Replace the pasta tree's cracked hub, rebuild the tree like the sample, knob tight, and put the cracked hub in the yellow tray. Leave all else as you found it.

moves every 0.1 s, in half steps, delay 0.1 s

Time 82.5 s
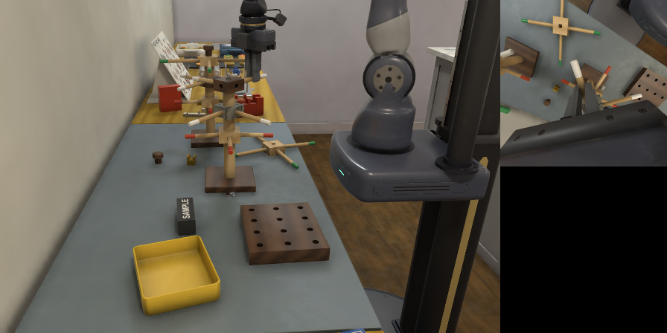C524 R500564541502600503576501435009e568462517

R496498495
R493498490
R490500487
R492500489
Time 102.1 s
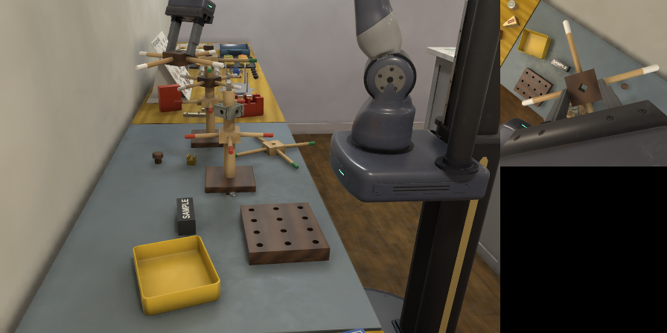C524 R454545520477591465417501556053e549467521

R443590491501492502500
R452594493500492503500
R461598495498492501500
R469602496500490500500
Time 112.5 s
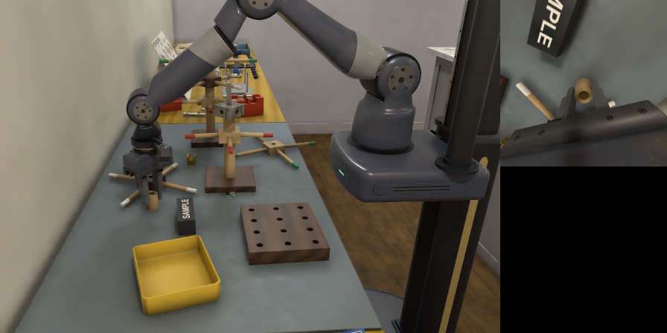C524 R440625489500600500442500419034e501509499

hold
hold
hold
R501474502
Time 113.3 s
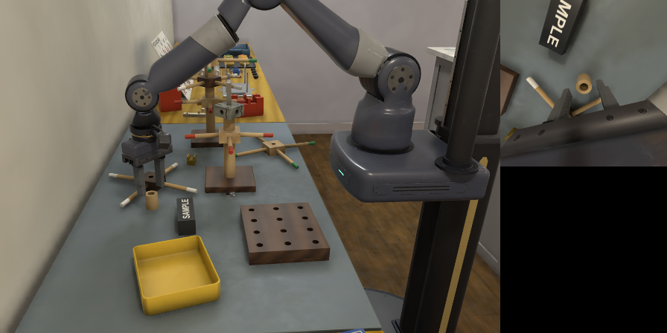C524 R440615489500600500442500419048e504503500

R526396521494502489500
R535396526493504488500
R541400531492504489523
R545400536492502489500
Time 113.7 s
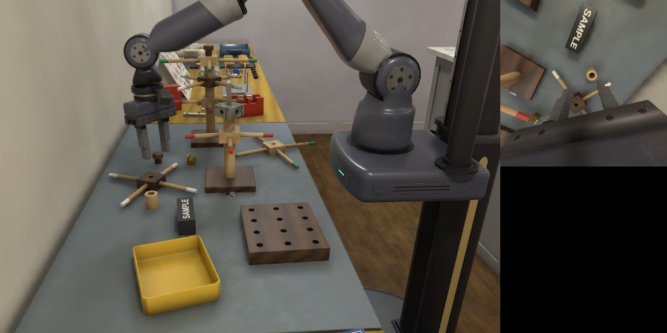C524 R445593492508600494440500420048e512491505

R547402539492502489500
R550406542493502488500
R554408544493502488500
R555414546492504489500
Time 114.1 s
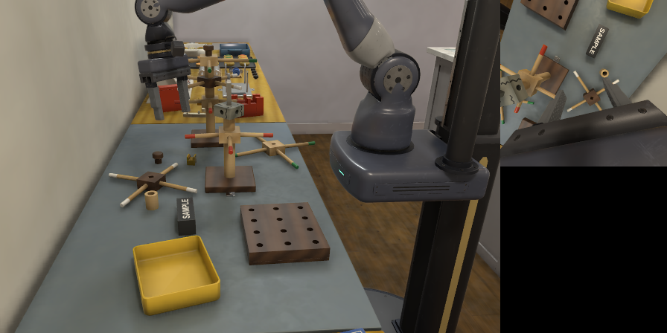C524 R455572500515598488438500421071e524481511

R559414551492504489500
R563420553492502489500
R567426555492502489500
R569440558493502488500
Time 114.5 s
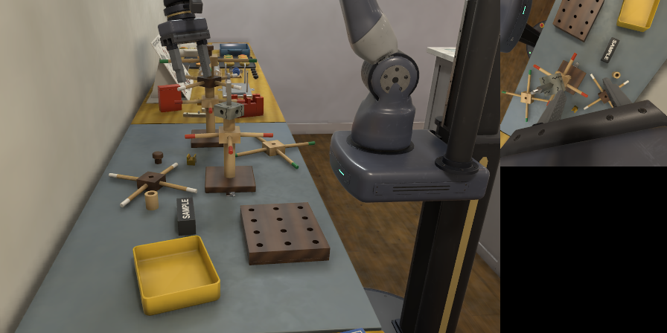C524 R468554510522596481437499423071e536473516

R568458559493502488500
R555496549493502490500
R542532536494502492500
R525558519497502492500
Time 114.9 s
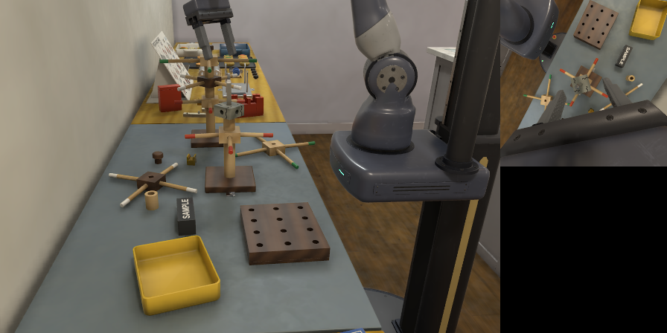C524 R482545522529592475435499424071e545469520

R510570507
R501572502499500498500
R501568502
R501568502
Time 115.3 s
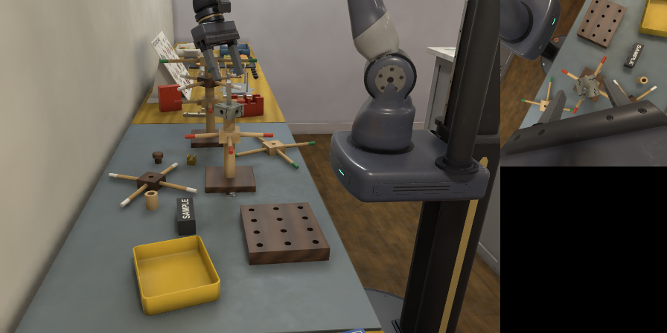C524 R485559524532591472434500424071e541471523

R501566502
R500560500
R502550499
R503528500
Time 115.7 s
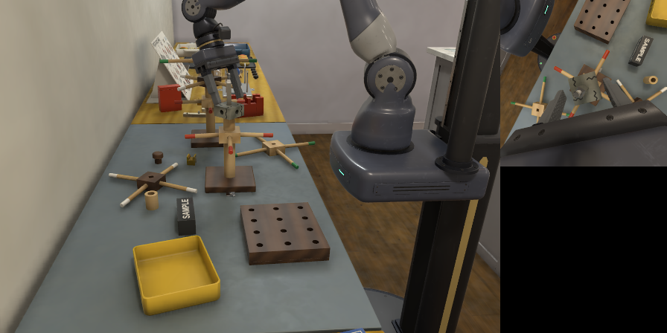C524 R485574524532591472434500425071e534474524

R501508502
hold
hold
R502500499
R500500497500500500460
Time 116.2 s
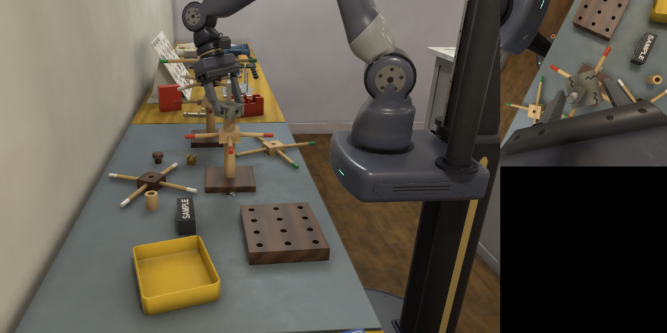C524 R485578524532591472434500425071e533475525

R502500499500500500460
R500500500500500500460
R501500502500500500460
R500498500500500500490
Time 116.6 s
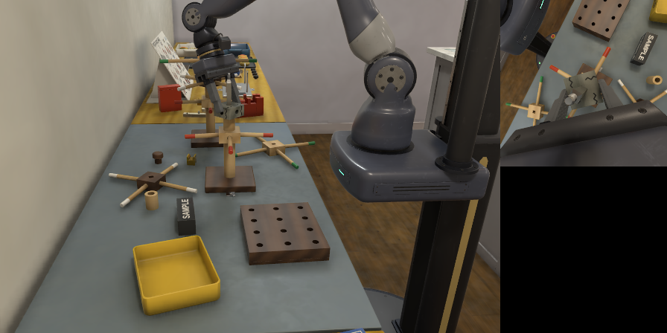C524 R485578524532591472434500425054e533475524

R500498500500500500490
R500496500500500500490
R500476500
R500452500
R500436500
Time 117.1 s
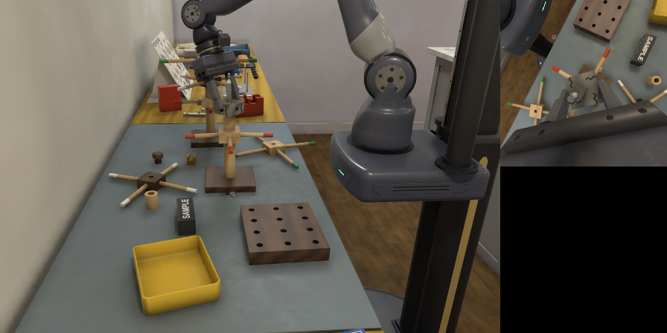C524 R485575524532590472435500424053e533475524

R500432500
R500430500
R500430500
R500430500
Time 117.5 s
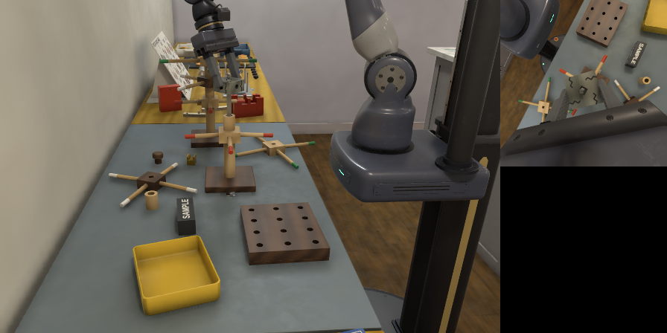C524 R485560524532591473435500424053e539471523

R499432498
R496448491500502500500
R487468480500502500500
R470502457500506500500
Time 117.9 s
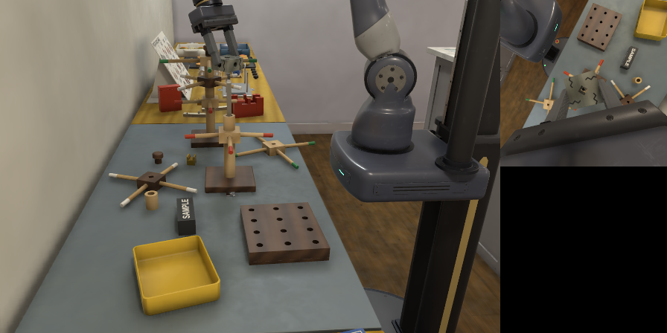C524 R484548523532591472434500425053e544469521

R456532435500508500500
R449550426500508500500
R448560424498510501500
R448566424498510501500
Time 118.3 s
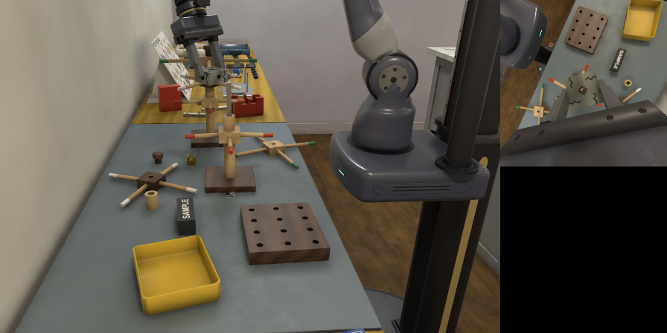C524 R474555509531591471430501429053e536472518

R450568428498510501500
R451570429498510501500
R452570433500510503500
R452572433500510503500
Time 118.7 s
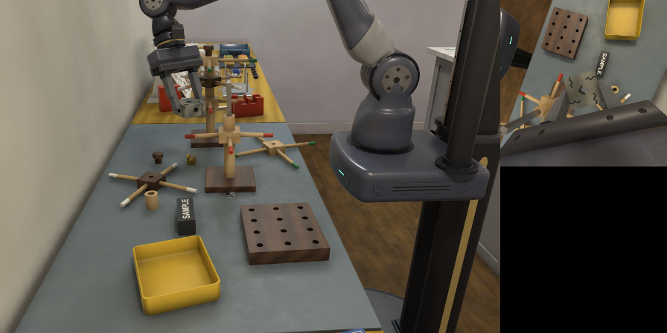C524 R463570494528591468425501434053e524480513

R454574432500510500500
R454576432500510500500
R453576435500510503500
R454578437500510503500
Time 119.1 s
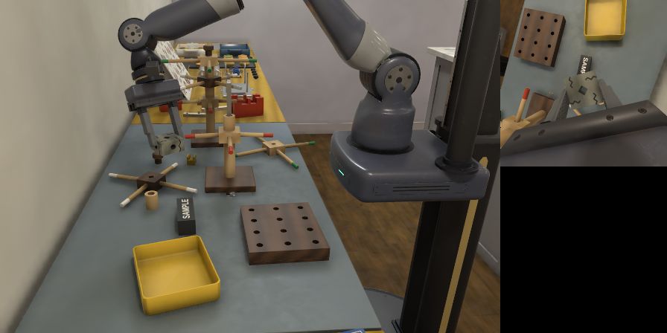C524 R452586479526591467421501439053e512492507

R456578438498510501500
R456580438498510501500
R458582441498510501500
R462586446498510501500
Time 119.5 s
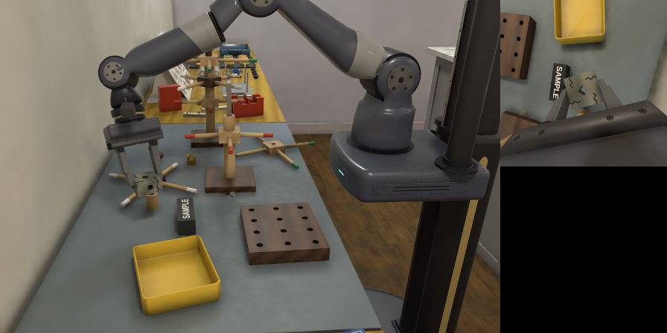C524 R441604465524591465416501445053e501508500

R465586451500510503500
R476570468500508503500
R488552484500506500500
R495536496
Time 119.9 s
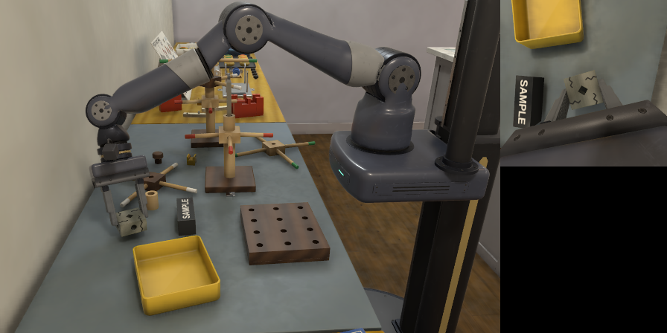C524 R435621456521591464413500450053e495525494

R500526500
R501512502500500503500
R502506503
hold
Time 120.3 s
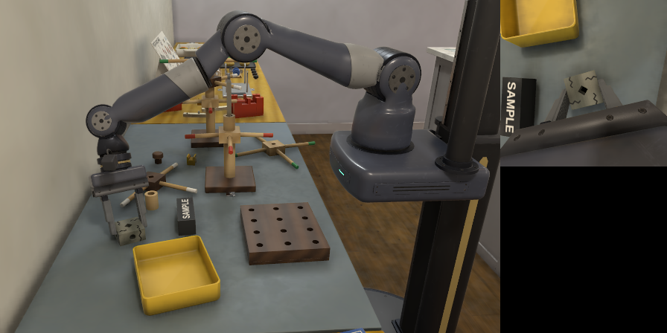C524 R434625456521591463413500451053e493529493

hold
R501502502
R501498502500500500518
hold
R503496500
R503496500
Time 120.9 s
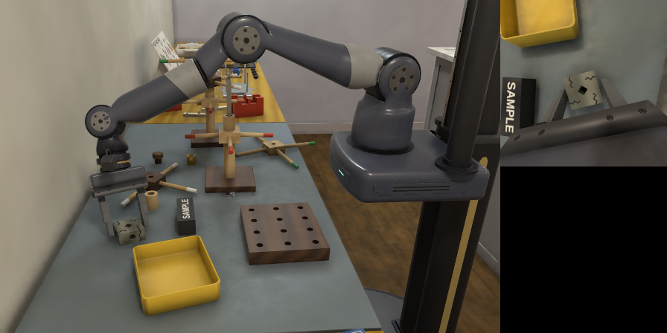C524 R434625456521591463413501451068e493530493

hold
hold
R501476502
R501454502
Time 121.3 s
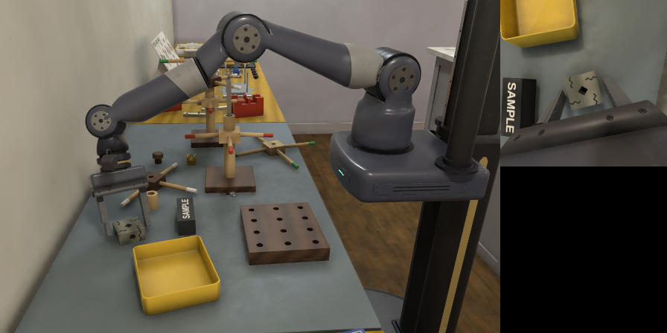C524 R434624456521591463413500451071e493529493

R500442507500506500500
R500442520500514500506
R499442546500524500500
R499450571500530500500
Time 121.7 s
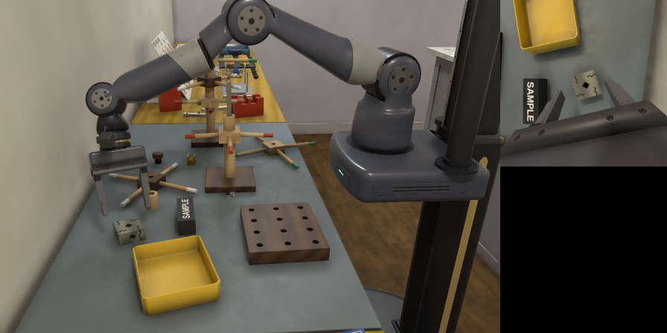C524 R434612459518591462409500458077e496521495

R499462588500534500500
R500474596500534500500
R499484598500536500500
R499490598500536500500
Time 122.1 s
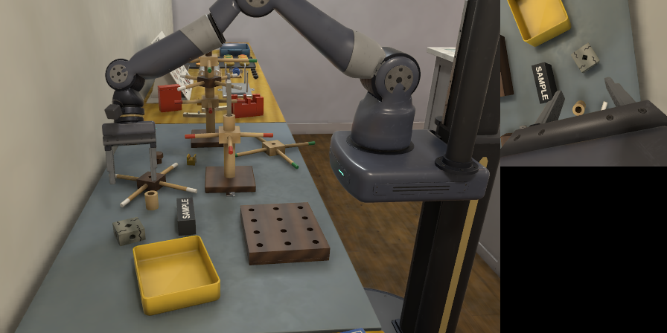C524 R434605478508591459402500482077e500508505

R499496598500534500500
R501502600501534502500
R501510600500534500500
R500518596500534500500
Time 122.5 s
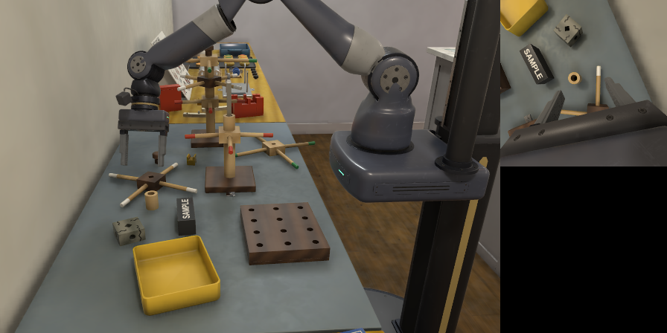C524 R434605499496591458400500509077e503502517

R498532587500534500500
R500542570501530502500
R501546542500522500500
R501540517500512500500
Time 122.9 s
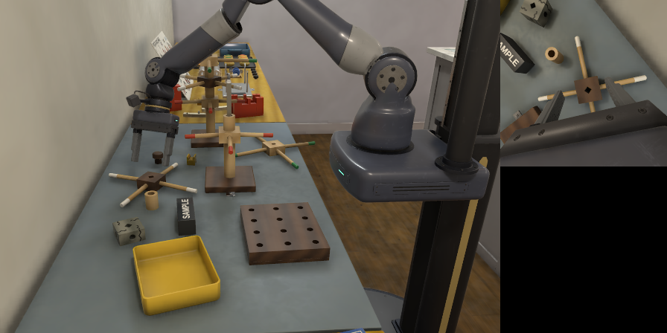C524 R434613516486590460405500532077e504503527

R501524504
hold
hold
R502512499
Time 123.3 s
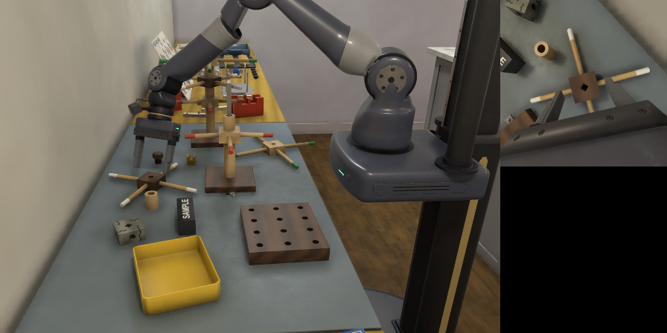C524 R434617517485590460406500535077e502506528

R503524500
R503526500
R501520502
R503512500
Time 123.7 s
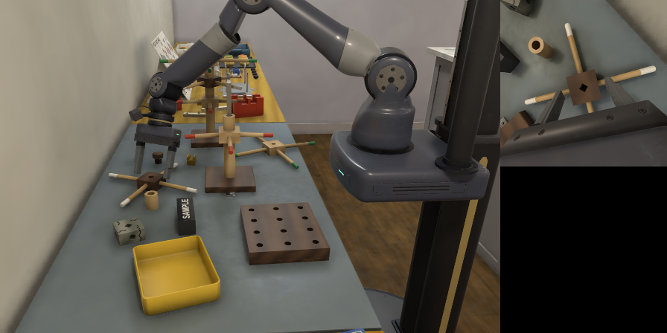C524 R434622517485590460406500535077e501509529

hold
hold
R500498500500500500460
R500498500500500500460
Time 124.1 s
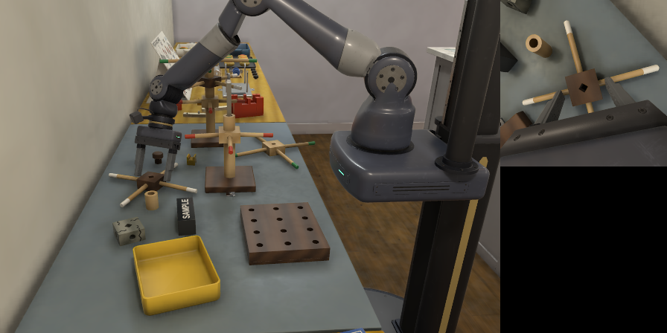C524 R434623517485590460406500535076e500510529

R502498499500500500460
R503498500500500500460
R503498500500500500460
R501498502501500502490
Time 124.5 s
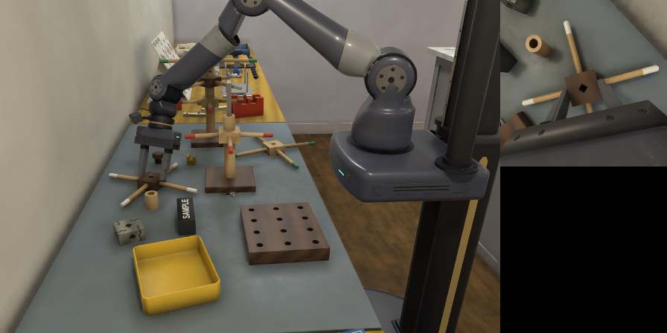C524 R434623517485590460406500535053e500510529

R501498502501500502490
R502498499500500500490
hold
hold
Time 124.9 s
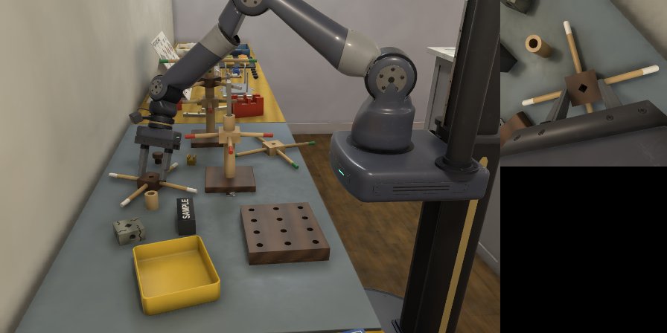C524 R434623517485591460406500535053e500510528

R501498502
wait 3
R503476500
R503450500
R503426500500504500500
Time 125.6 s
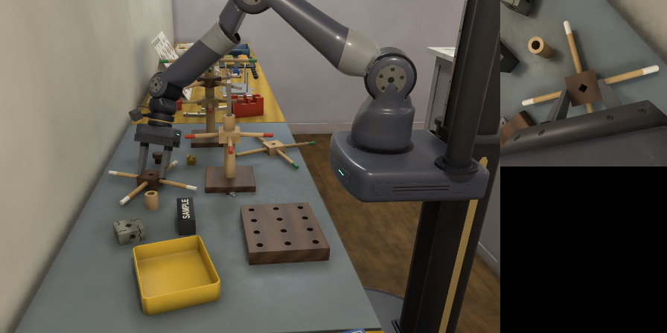C524 R434620517485591460406500535053e501508528

R503412500500508500500
R506402501500508500500
R511396502500510500500
R517394502500510500500
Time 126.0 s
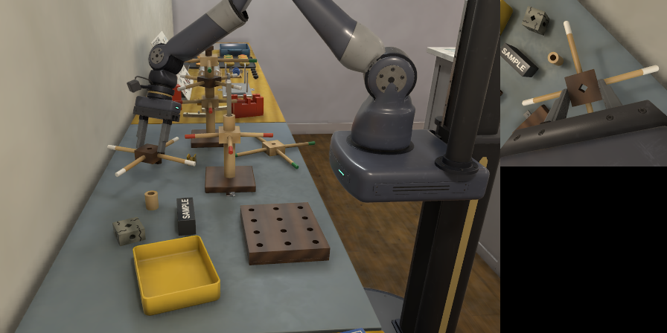C524 R435601517483591462408500540053e508497527

R521394504500510500500
R526396505499510498500
R532398506499510498500
R538402507500508500500
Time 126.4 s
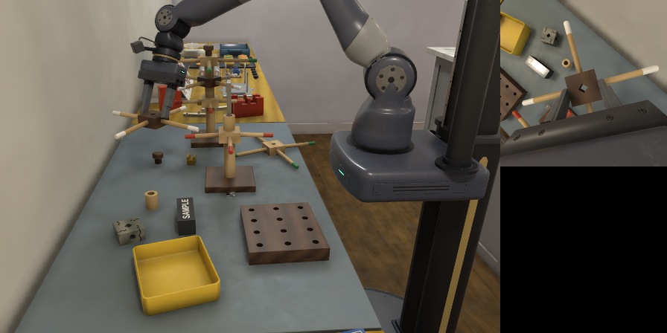C524 R439578518480591463412500547053e521484525

R544402509500508500500
R552408508500510500500
R558412511500510500500
R566418510500510500500
